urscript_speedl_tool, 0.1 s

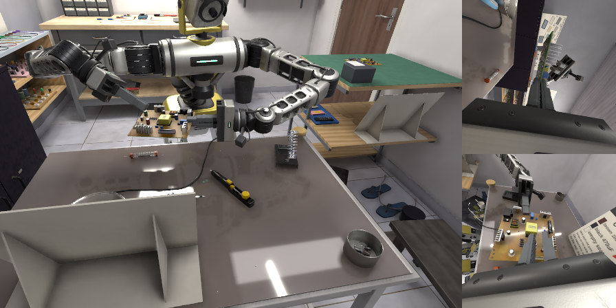R -223 286 627, 84 52 -17, 8 -43 -90, 14. L -102 342 651, -99 0 -10, 0 -100 0, 1. Base. Camera 1242, 2 57 82, 100 -3 0

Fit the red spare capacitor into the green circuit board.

speedl(in_tool([0.008, 0.010, -0.010, 0.48, -0.59, -0.88]), a=5) # right
rq_move(222) # right
speedl(in_tool([0.000, 0.000, 0.000, 0.00, 0.00, 0.00]), a=5) # left
rq_move(255) # left
set_base([0.000, 0.000, 0.00])
